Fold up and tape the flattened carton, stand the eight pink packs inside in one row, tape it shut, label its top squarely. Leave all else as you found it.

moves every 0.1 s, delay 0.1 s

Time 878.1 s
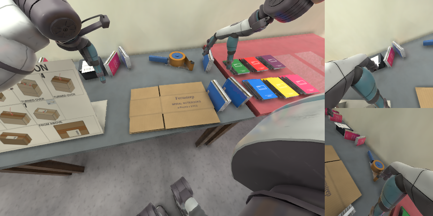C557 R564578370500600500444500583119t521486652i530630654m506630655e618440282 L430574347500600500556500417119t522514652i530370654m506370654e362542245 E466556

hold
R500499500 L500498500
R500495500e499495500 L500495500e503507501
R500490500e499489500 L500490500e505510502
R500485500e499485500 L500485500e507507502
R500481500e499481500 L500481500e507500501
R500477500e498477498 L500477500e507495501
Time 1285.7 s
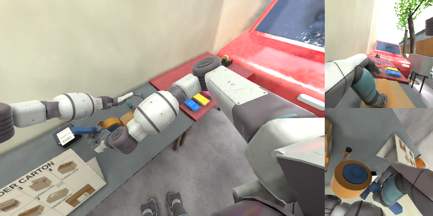C552 R410630311424505564460574447015t526540653i529578655m506574652e548572351 L461657379579559482454536419069t522486653i530397654m506397655e364571289 E486552

R504497503504498495500 Lt482508497
R508495505507495491500
R510493506510493487500e486447509
R510494506511493485500e480444507 Lt483508498
R507495505513496485500e475457503
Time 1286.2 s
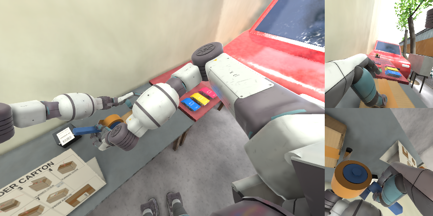C552 R413629312420508559474584453015t526540653i529578655m506574652e545560353 L461657379579559482455536418070t522487653i530397654m506397655e364571289 E486552

R503497504516499484500e473479499
R501498502517500484500e472497497 Lt482508498
R500497502518501484500i502481494e473506497
R501500502513501488500
R500502503507501493500e488504498 Lt482508498
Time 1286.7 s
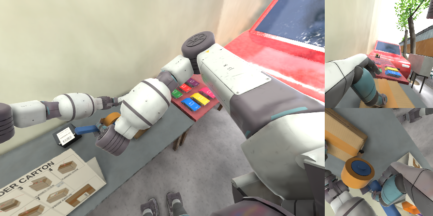C552 R415627313421513560498597476013t532542652i528582656m506570651e534551353 L461657379579559482455536418069t522487653i530397654m506397655e364571289 E486552

R500504503498501502500
R500505501489501510500
R500505501486500513500
R500504501488499512500
R499504501497499504500
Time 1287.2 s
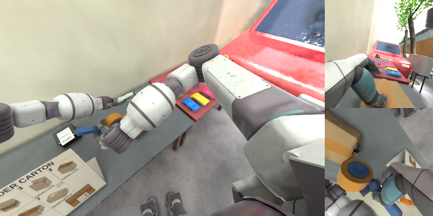C552 R414629312420512559486592463015t529542653i530581656m506572651e541561353 L461657379579559482455536418070t521487653i530397654m506397655e364571289 E486552

R500504501508500494500e482487502
R500503502515500487500e463473502
R500504504517500484500e462479499 Lt483508497
R501508504513500488500e478502497
R502513503e493516497
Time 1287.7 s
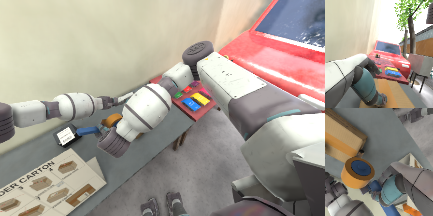C552 R415631313421513560498597477014t532542652i528582656m506570651e536558353 L461657380579559482455536418069t521486653i530397654m506397655e365571290 E486552

R503517503503501497500
R502516504
R500516503t481522491i502479493m500497498
R500517502e503517497
R501512502497500502500e521530496
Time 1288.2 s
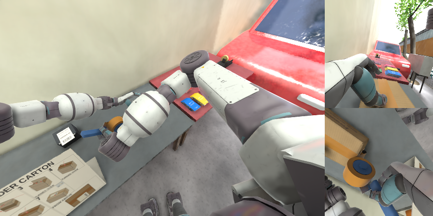C552 R415639313422513561500598479013t533542652i528582656m506569650e534566351 L461657379579559482455536418070t521487653i530397654m506397655e364571289 E486552

R502504503491500508500e536530496 Lt484508498
R502499503487499512500e540522497
R501497502487499513500 Lt484508498
R497494497487499512500
R491488492489499510500
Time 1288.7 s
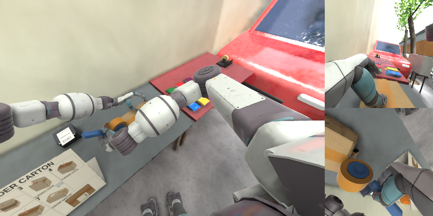C552 R415640313420511559483590460015t528542652i530581655m506573651e550580348 L461657379579559482455536418070t521487653i530397654m506397655e364571289 E486552

R486482487491499509500t486521492m501491497 Lt485507498
R484480484492500507500
R488486488495500505500
R494493496i499484495
R499499501 Lt486507498
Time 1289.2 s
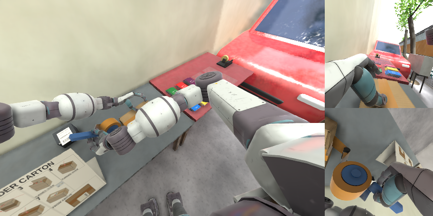C552 R409632307418509557472580447016t524540653i531578655m507575652e553586346 L461657379579559482455536418070t522487653i530397654m506397655e364571289 E486552

hold
hold
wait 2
R499501501 Lt486507499
Rm500489496
Lt486506499
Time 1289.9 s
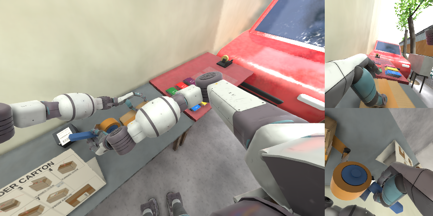C552 R409632307418508557471580447016t524540653i530579655m507575652e553586346 L461657379579559482455536419070t522487653i530397654m506397655e364571289 E486552

hold
hold
R498488498499500500500t489524490i500483494m501489495 L494489497503499500500t487507499
R496477496499500501500 L487472494504499500500
R495477496499500501500 L471468488506498500500
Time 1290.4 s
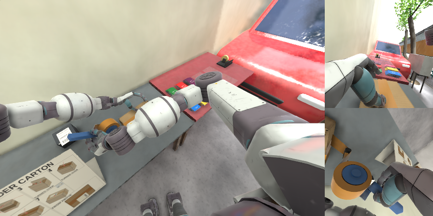C552 R408629305418509557471579446016t524540653i530578655m506574652e553586345 L459654378579559483455536418073t513490653i530397654m506397655e363570287 E486552

R497487496499500501500 L458477479506498500500t507497501
R498494497499501501500 L451487474506498501500t511495501
R498493499 L451485476506498500500
R498492500500501501500 L452484477505499500500t505497500
R499493500499501501500 L452487477504499501500e478486464
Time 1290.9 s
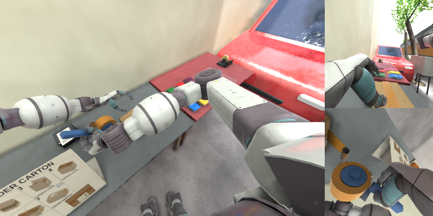C552 R407623305418508557468577444016t523540653i531578654m506574652e551583347 L437642368579562493458545421071t520488653i530397654m506397655e347562270 E486552

R499494499 L451487477505498501500t501499500e480486464
R498493499500501500500 L455487477505498500500
L471492485
R499499499500501500500 L490499494
hold
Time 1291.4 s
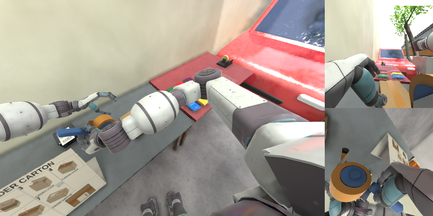C552 R406620305419508558467576444016t523540653i531578654m506574652e551582348 L417637359578563500460550423070t521487653i530397654m506397655e338557252 E486552

Ri499484495m501488495
hold
hold
R500499497
R501499497 L500500499
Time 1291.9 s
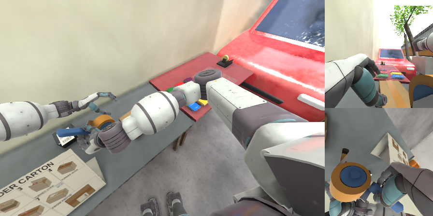C552 R406620305419508559466575443016t523540653i531577655m507574652e551583347 L417637359578563500460550423070t521487653i530397654m506397655e338557252 E486552

L500500500
hold
R500500500
hold
L500494499
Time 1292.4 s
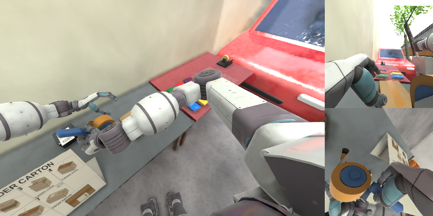C552 R406620304419508559466575443016t523540653i531577655m507574652e550583346 L417637359578563499460550423070t521487653i530397654m506397655e338556252 E486552

L500474500
L500454500
L500444500
R501496499 L501447499e494471488
R500485499 L501452500
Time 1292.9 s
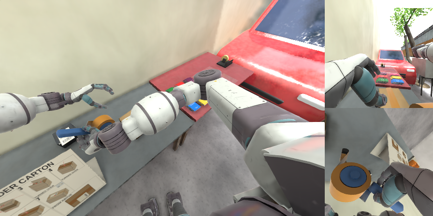C552 R406620304419508559466575443016t523540653i531577655m507574652e550583347 L417618359578563500460550423070t521487653i530397654m506397655e335549247 E486552

R500471500 L500459501
R500457501e492465511 L500473500
R499449500e491458512 L499484500
R499444499e491455511 L500491500
R499444499e492454509 L500493500
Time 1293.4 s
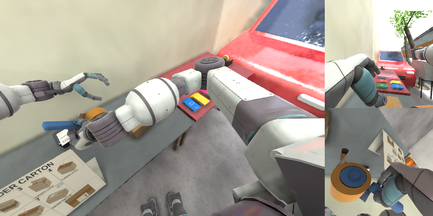C552 R406600304419508559466575443016t523540653i530577655m507574652e548571350 L417602359578563500460550423070t521487653i530397654m506397655e333539243 E486552

R500444500e493453507 L501495500
R500444500e495453506 L501495500
R500444500e496453504 L500496500
R499451500e497459502 L500497499
R499471500e498475501
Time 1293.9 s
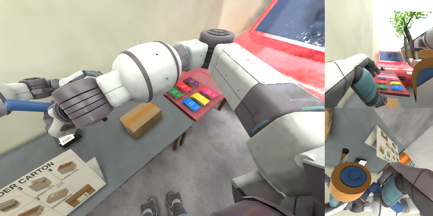C552 R406572304419508558466575443016t523540653i530577655m507574652e545547354 L417599359578563499459550423070t521487653i530397654m506397655e333538242 E486552

Re499491501
Rt491525491m500487494
hold
hold
hold
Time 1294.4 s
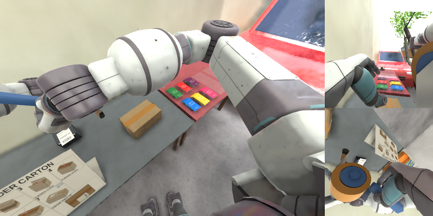C552 R406567304419508559466575443016t523539653i530577655m506574651e545541354 L417599359578563500460550423070t521487653i530397654m506397655e333538242 E486552

R501499500 L500499500
hold
hold
hold
L501500500 B500500501
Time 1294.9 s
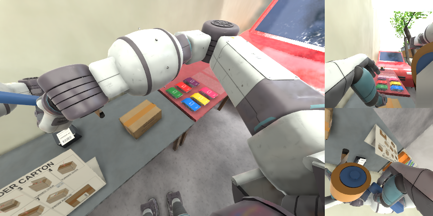C552 R406567304419508559466575443016t523539653i530577655m506574651e545541354 L417599359578563500460550423070t521487653i530397654m506397655e333538242 E486552

R500499500 B500500507
B500500516
B500500527
B500501537
B500501546
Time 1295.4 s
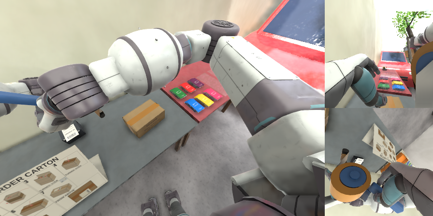C552 R406567304419508559466575443016t523539653i530577655m506574651e547541353 L417599359578563499459550423070t521487653i530397654m506397655e333538244 E486552

B501501555
B501501562
B501501569
B500501574
B500502579
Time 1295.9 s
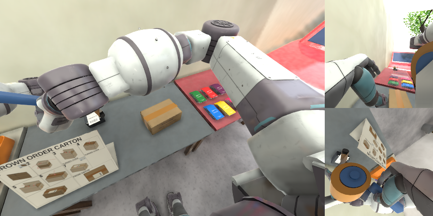C552 R406567304419508559466575443016t523539653i530577655m506574651e549541352 L417599359578563500460550423070t521487653i530397654m506397655e334538247 E486552

B500502582
B501501583
B501501583
B501502582
B500502580
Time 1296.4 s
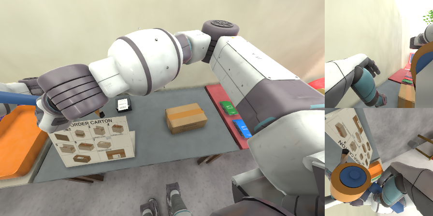C552 R406567304419508559466575443016t523539653i530577655m506574651e550541352 L417599359578563500460550423070t521487653i530397654m506397655e334538247 E486552

B500501576
B500501571
B500501565
B500501558
B501501550
